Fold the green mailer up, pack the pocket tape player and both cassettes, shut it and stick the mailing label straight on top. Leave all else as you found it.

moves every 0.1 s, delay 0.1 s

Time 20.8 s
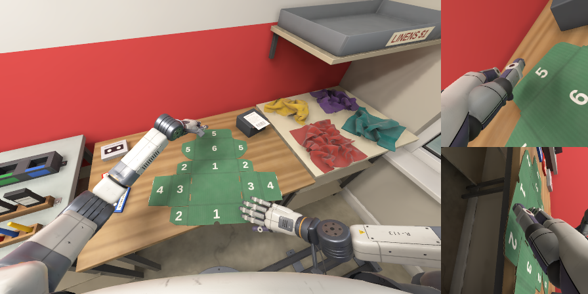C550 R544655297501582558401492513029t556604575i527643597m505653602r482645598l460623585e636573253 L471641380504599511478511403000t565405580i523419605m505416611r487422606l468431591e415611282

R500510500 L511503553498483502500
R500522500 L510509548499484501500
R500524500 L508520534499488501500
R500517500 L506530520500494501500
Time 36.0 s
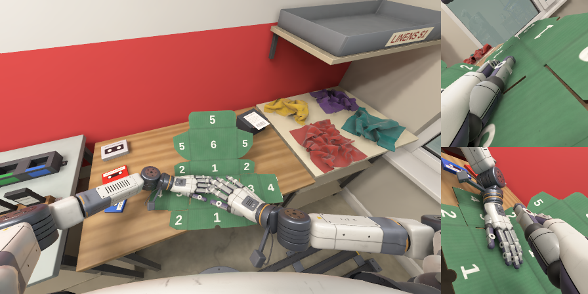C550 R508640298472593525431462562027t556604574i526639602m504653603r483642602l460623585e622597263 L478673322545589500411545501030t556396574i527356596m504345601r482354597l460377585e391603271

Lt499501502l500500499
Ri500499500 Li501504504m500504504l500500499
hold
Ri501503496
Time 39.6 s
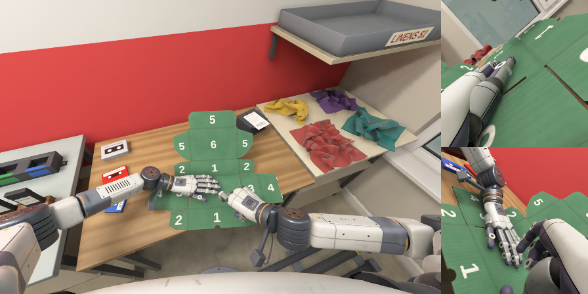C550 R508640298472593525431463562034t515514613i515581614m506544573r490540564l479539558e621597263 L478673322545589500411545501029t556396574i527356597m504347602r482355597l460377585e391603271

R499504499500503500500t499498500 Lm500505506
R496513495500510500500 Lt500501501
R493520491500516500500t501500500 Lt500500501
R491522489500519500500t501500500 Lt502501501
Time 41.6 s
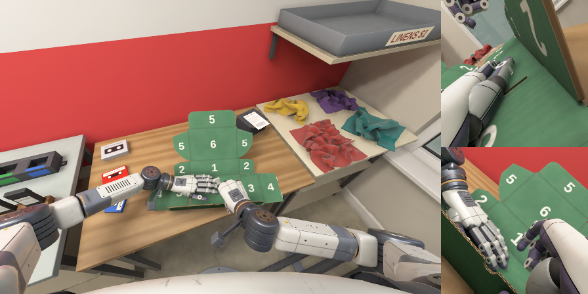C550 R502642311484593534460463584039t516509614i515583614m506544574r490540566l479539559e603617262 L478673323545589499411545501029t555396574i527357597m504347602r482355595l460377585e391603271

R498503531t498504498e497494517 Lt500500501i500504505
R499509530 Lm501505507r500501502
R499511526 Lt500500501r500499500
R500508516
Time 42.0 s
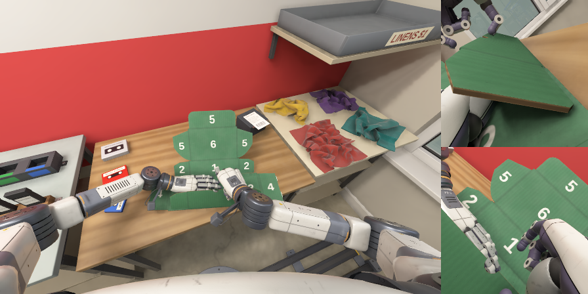C550 R502643322484593534460463584036t515512613i515583614m506544574r490540566l479539559e601615268 L478673323545589500411545501030t557396574i526356597m504346602r482355596l460377585e391603271

Rt498502500 Lt499500501m501504505r500501502
Lt496499501r500501502
R500500498t498502500 Lt495499501i502504504m502505505
R501493483 Lt497500501
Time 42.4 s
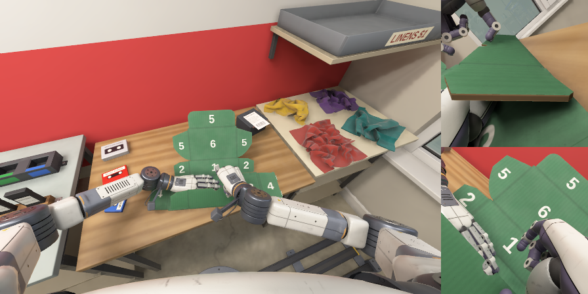C550 R502644324484593533460463584037t515511612i515583614m506544574r490540566l479539559e601615269 L478673323545589500411545500029t555396574i525356597m503346602r482354597l460377585e391603271

R502490469t498502501 Lt501501501m502505505r500503503
R503495460t499500501e505504482 Lr500504503
R503500458t500499501e505505480 Li501504505m502505505r500503502
R503501459t501499501e505505478 Lt502501500r500501500
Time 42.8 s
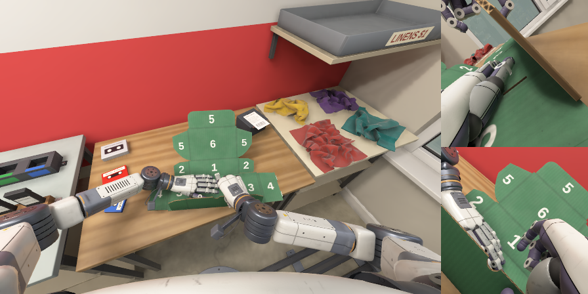C550 R502641311484593534460462584035t513513613i515583614m506544574r490540566l479539559e602616264 L478673323545589500411545500029t554396575i526357597m504346602r482355597l461377585e391603271

R505498467499497499500t502498500 Lr500501501
R510495482498490498500 Li502504504r500499500
R516494497498484497500 Li502505504
R519495508497482497500 Lm502505506r500501502
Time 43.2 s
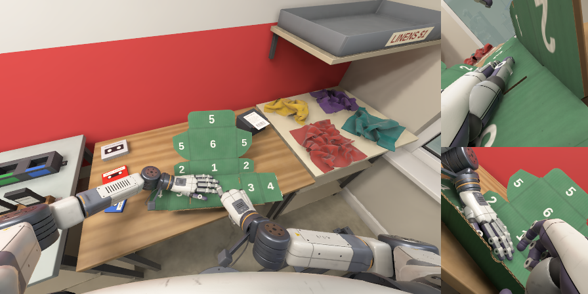C550 R505640300483593531452464580037t515511613i515583614m506544574r490540566l479539559e607615258 L478673323545589500411545500029t554396574i527356597m504346601r482354596l461377585e391603271

R521496510497481497500 Lr500502502l500501501
R524496507496481498500 Lt501501501
R527496501496481498500 Li501504504m501506506
R527496495497482497500 Li501503504l499501501
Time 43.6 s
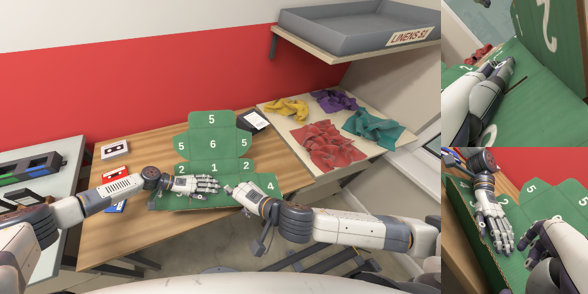C550 R515639302479595522431470566037t515511613i515583614m506544574r490540566l479539559e622597262 L478673323545589500411545500029t555396574i527357596m505346602r482354597l461378585e391603271

R526496491497482497500
R524497490496482497500 Lt500500501l499501502
R520497494497485498500 Li500504505
R511498498498491500500 Lt501501500l500500501
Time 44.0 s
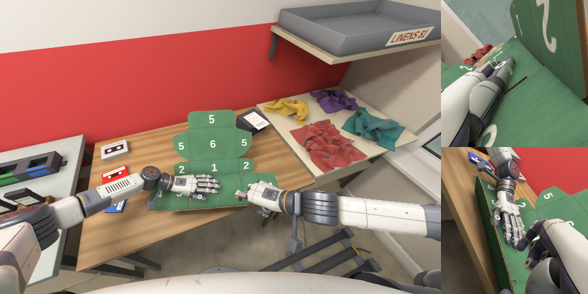C550 R525637298479597513415476547037t515511613i515583614m506544574r490540566l479539559e633578261 L478673323545589500411545500029t555396575i527356597m504347602r482355597l460378586e391603271

R503499500499497500500 Lt501501500l500499500
Li501505505r500502502
Lt501500500i501504505l501502503
R500501500 Ll500500499
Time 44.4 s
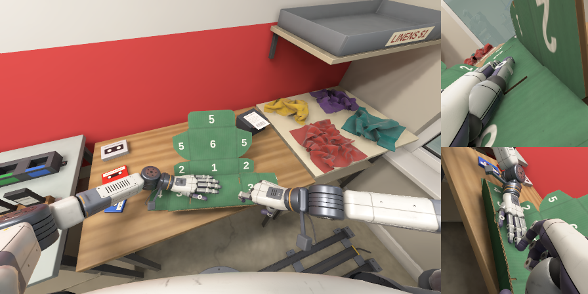C550 R527636297479597511413476543037t515511613i515583614m506544574r490540566l479539559e634573260 L478673323545589500411545500029t554396574i527357597m505347602r482355597l460378586e391603271

hold
Rt502501501i500502500 Lt502501501i501504504r500502502
Rt524512503i500515502m500500512r500499504l500500501 Ll500499499
Rt547533497i504537498m498521541r499505528l500499512 Lr501502503
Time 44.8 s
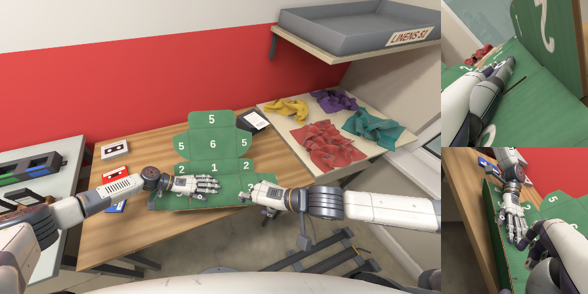C550 R527637297479597511413476543037t516511614i515584614m506544575r490540566l479539559e634573260 L478673323545589500411545500029t556396574i527356597m504347602r482355597l460377585e391603271

Rt553554482i508548490m497570548r494541553l494514536 Lt502501501i501503503
Rt534567467i509539486m498603519r492593535l485555541 Li501504504l500501501
Rt500564462i508522488m500586492r492599504l479577519 Li501505504m501505506
Rt486543472i505511490r498567479l483566494 Lt499500501
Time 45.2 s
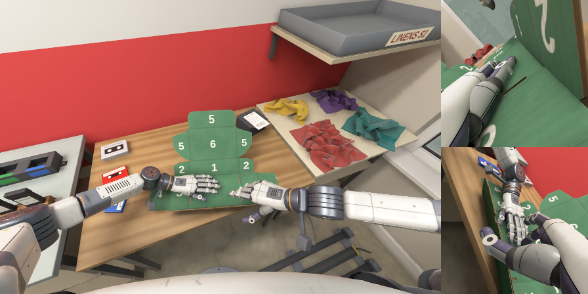C550 R527637297479597511413476544044t576571594i523635605m503625623r483601621l469568604e634573260 L478673323545589500411545500030t557397574i527356597m504347602r482355597l460377585e391603271

Rt488518488m501509492r501518488l494533485 L498508498r500502502
Rt493502501i502497503m501483510r501500500 Li501504504
Rt492491512i502488511m501430516r502465519l502487508 Lt501501500i501503503
Rt484485517i502475520m501398482r506415506l511443511 Lm502505506
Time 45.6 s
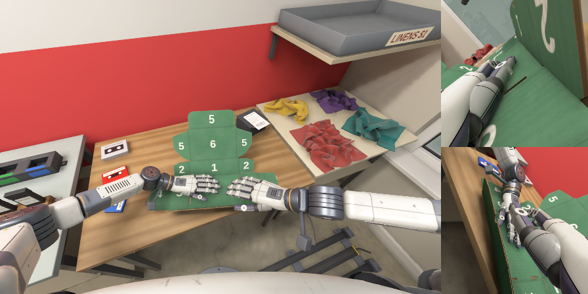C550 R527637297479597511413476543024t561599576i527640601m504637615r483638604l459618591e634573260 L478673323545589500411545500029t557396574i527357596m504346602r482355597l460377585e391603271

Rt476483515i502478515m501415448r507402464l519421481 Lt500500501
Rt478486509m501459445r505432442l516438456 Lt500500501i500502503m501505505
Rt487491505i500490505r502478453l511475454 Lm501505506
Rt496498499l503498477 Li500503504
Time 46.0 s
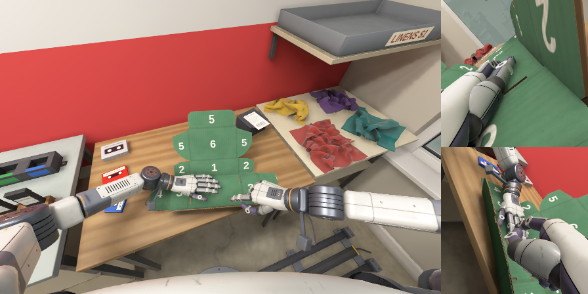C550 R527637297479597511413476544000t535581594i529616619m506540572r490536571l477537568e634573260 L478673323545589500411545500030t556396574i527357596m504346602r482355597l460377585e391603271

Rt500498500m500500494r500501494l501501493 Lt501501501i500505506m502505505
R505501501497500499500t500499499i500498501m500501495r500501495 Lm502506506r501503503
R518502499491499495500r500501496 Lt500501501m502506506
R531504498486499492500t500499500l500500499 Lm502505505
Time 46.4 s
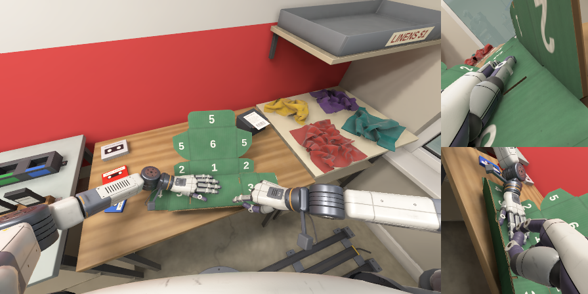C550 R528637297480598508413478544000t534579594i529610621m506540565r490537560l478538555e634572260 L478673323545589500411545500029t557397575i527357597m504347603r482356598l460377585e391603271

R536504497484499491500t499499500 Lt499500500i500504504m501505504
R536504497483498490500 Lm501504504
R535504496483498490500 Lt499500500i500503504m501504503r500502503
R534505496483498491500 Lt499500500i500503503m501504503
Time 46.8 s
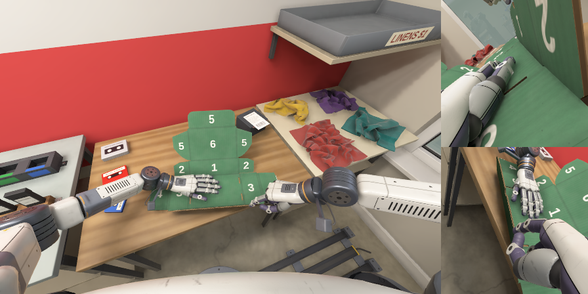C550 R543638295493599486410500544000t533578594i529610622m506541564r490537559l478538554e637563258 L478673323546589500411546501029t555396575i527357598m504347603r483356598l460377585e391603271

R534506496483499491500 Lm501503502r500502502
R527510497484499491500 Li500504504m501502500r500501502
R510522499487499492500e493507521 Li500503503m502501499
R494527504491499495500 Lm502501498
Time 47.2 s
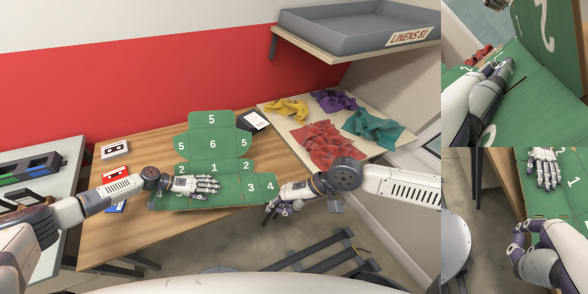C550 R556642292505593464411521541000t533578594i529610622m506541564r490537559l478538554e637561257 L478673323545589500411545500029t553396574i527357597m504346602r482355597l460377585e391603271

R486516515 Lt501500501m501502500r501503503
R487502523499500499500 Lt502500501m500499497r501504504
R492492527 Lt500500501m500501502
R494489529 Lt501501501r501502502
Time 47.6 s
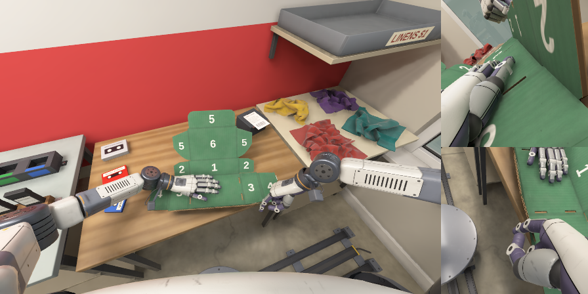C550 R552646298509591459412526539000t533578594i529609622m506541564r490537559l478538554e633566268 L478673323545589500411545500029t555396574i526356596m505346599r482355597l460377585e391603271

R489489528 Lm499499501r501503503l501500500
R483491525i499501499 Lm499501502r501503503
R477492519 Lt501501501m499501503
R472494513 Li500504505m499500501
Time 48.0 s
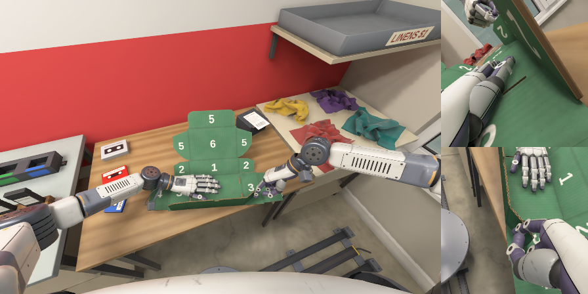C550 R546642308509591459412526539000t533578594i529608622m506541564r490537559l478538554e629567275 L478673323545589500411545501030t555396574i526356596m505346600r482355597l460377585e391603271

R469497506i500504498 Lt501501501m499502503l500500501
R469500498e485504519 Lm499502502
R471503490i501504498e488503515 Lr501503504
R476506484 Li501504505m499502503l500500499
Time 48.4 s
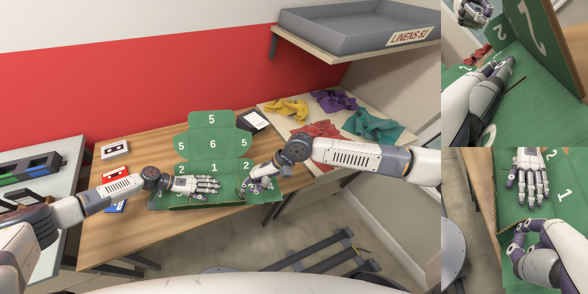C550 R534641310509591459412526539000t533578594i527609621m506541564r490537559l478538554e622569284 L478673323545589499411545501030t555396574i526356596m504345601r482355597l460377585e391603271

R483509480i502501500 Lm500503503r501504504l499500500
R489508481 Li501505505r501504504
R494505489i501501500 Li500507507m500501501
Ri501501500 Lm499503503l500499498
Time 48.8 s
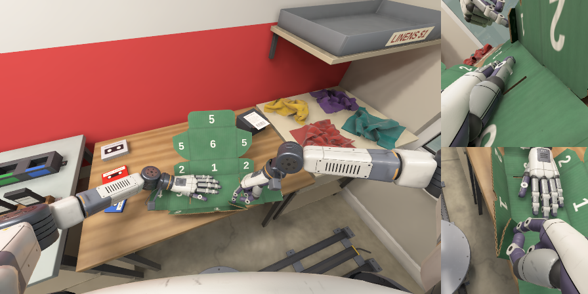C550 R528644302509591459412526539000t533578594i529611621m506541564r490537559l478538554e620571287 L478673323545589500411545501030t555396574i527356597m504346601r482355597l460377585e391603271

Li501504504r501504504
R503499505 Lt501501501
R510495515 Lm500503504l501500500
R518491523i500499501 Lr501504505l500499499
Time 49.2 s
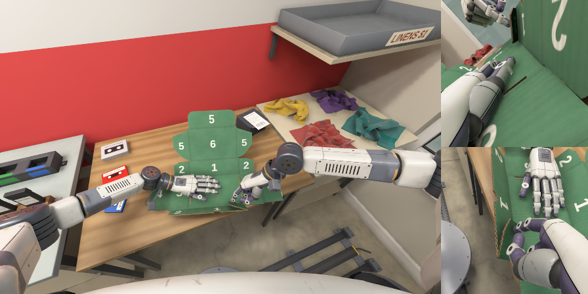C550 R528644303509591459412526539000t533578594i529612621m506541564r490537559l478538554e620572287 L478673323545589500411545501029t556396574i527356597m504346601r482355597l460377586e391603271

R525491522 Lr501505505
R529490516i500498501 Lr501504505
R530486506i499499500 Li500504505l499498497
R526480501
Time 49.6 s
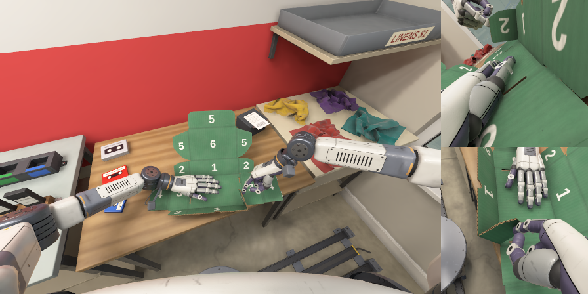C550 R539639310509591459412526539000t533578594i529610622m506541564r490537559l478538554e623568283 L478673323545589500411545501030t556396574i527356597m504346601r482355597l460377585e391603271

R520474497 Lm500503503l500499498
R515473504501501500500 Li500504504
R515480525504505501500 Li501503503
R516489543506508502500e502492499 Lm499503504l500499499
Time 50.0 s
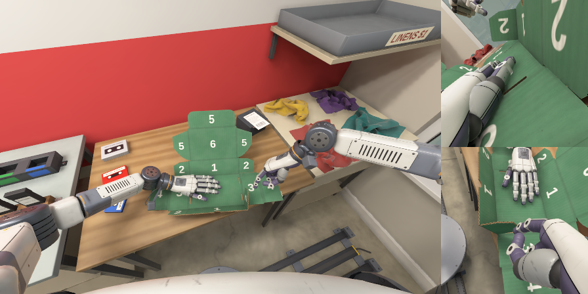C550 R547629312508592461412525540000t533578594i529610621m506541564r490537559l478538554e629563276 L478673323545589500411545501029t556396574i527356597m504346601r482355598l460377586e391603271

R516497552507510502500 Li500504504
R513506551507511500500 Lm499504504
R508518549506511498500 Lm500502502l499499498
R503523540505508496500 Lt501501500r501504504
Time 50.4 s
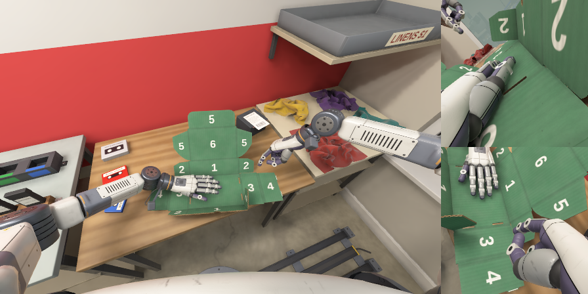C550 R553629332501595469419519555000t533578594i528610621m506541564r490537559l478538554e629562277 L478673323545589500411545501029t556396575i527357597m504346602r482355598l460376585e391603271

R500516523502504497500 Lm500504504
R499506508501502499500 Ll500500499
Lt502501501
Lt503501501i500504505
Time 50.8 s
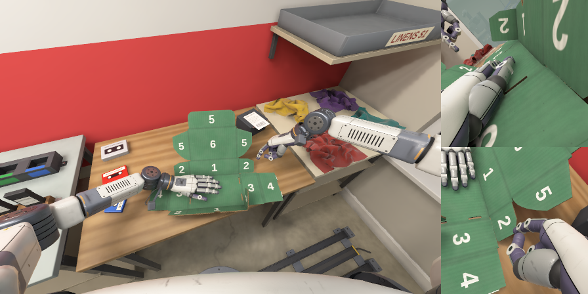C550 R553634340502596471423520560000t532578594i528610621m506541564r490537559l478538554e625565282 L478673323545589500411545501029t555396574i527357597m505347602r483355598l460378586e391603271

R500502501
R497514512501502498500 Lt500500501
R493529525502505497500e483509520 Lt499500500r501503504l500499498
R485535521501505497500 Lt500501500i500504504l500499497
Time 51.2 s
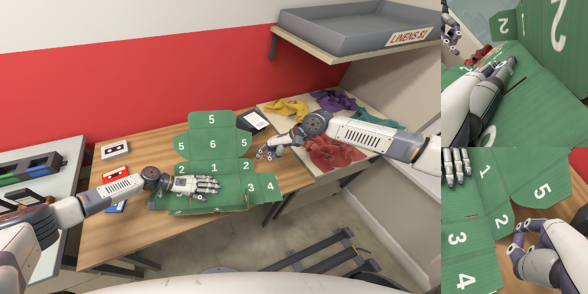C550 R552638343503596473424520562000t532578594i528610621m506541564r490537559l478538554e624566283 L478673323545589500411545501030t557397574i527357597m504347602r482356598l460378587e391603271

R479530507 Lt497500500m500504504l500499497
R482514489 Lt494498501i501504504r501503503l500499497
R492497478501500500500 Lt498500501m500504505r501503504l500498496
R495488474 Lt501501501m500505505r501502503l500498495
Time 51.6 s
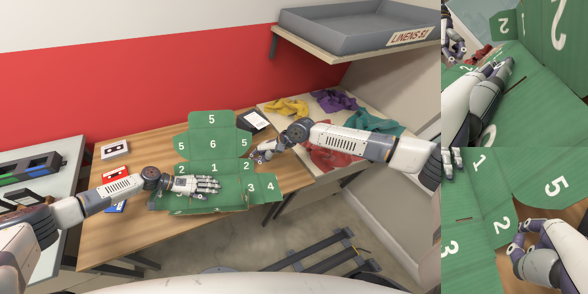C550 R546647344504596473427521565000t532578594i528610621m506541564r490537559l478538554e618570289 L479673323545589500411545501028t553395574i527357597m504347602r482355598l460378586e391603270

R491487474i501499500 Lt503501501i500504504m500504505l499497494
R484488478 Lt502501501r501506506l499497495
R478490481i502499500 Lt502501500r501503503l500500501
R473494487 Lt502501500r501507507
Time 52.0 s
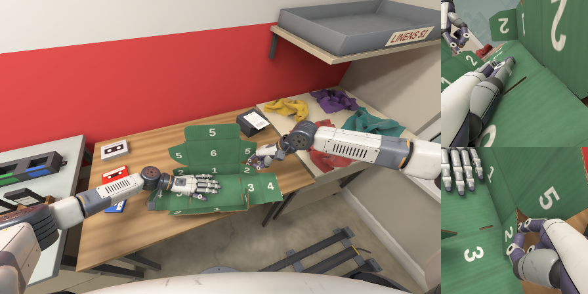C550 R541642334504596474427521565000t532578594i527609621m506541564r490537559l478538554e622567286 L478673323545589500411545501029t555396575i527357597m504347602r483356598l459374580e391603271

R468497493e486501516 Li500504504r500502502l501503504
R466501501i503500500 Li500504504r500502501
R469506508 Li500504504r500502500l500501501
R474511513 Lt500501500r500502500
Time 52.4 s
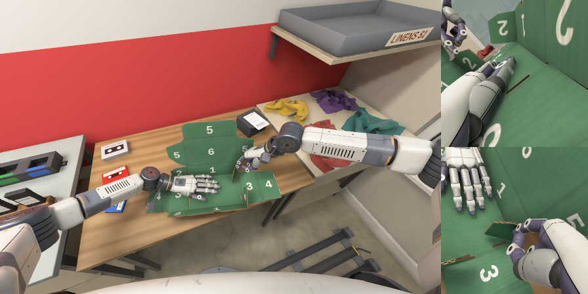C550 R530641332504596473427521565000t532578594i529607622m506541564r490537559l478538554e618568291 L478673323546589500411546501028t556396574i527358598m504347603r483356599l460377585e391603270

R481513516i502503499 Lm500503503r500502500
R489510513i501503499 Lt500500501r500503501
Lt500500501r500500499
R499501502i500503499 Lr500499499
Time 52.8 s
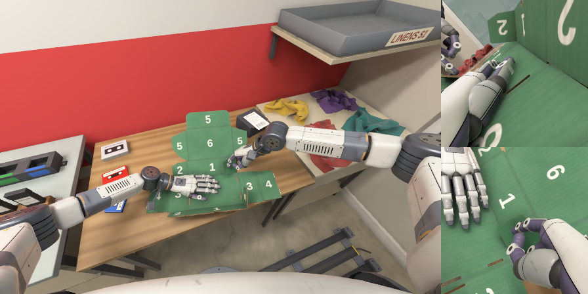C550 R523645337504596473427521565000t532578594i530609622m506541564r490537559l478538554e610572297 L478673323545589499411545501029t555396574i526357597m504347602r482356597l460377585e391603271

R501500501 Lt500501500m501503504r500501502
R507496495i499502499 Lt501501500i501504505
R516490487 Lt501501500r500498498
R525487484i498501500 Lt504501500m501504504r500498499
